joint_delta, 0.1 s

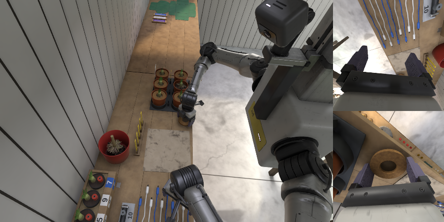R joints 58 58 -97 126 56 -74 29, 339 -244 27, 0 0 -100, -71 70 0, 81. L joints 119 64 -125 132 93 -75 -56, 379 288 249, 0 0 -100, 87 -50 0, 94. Torso joints 510. Base. Camera 449 498 956, 1 -65 -76, -100 -8 6

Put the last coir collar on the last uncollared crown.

R510506507515513488501498 B500500500
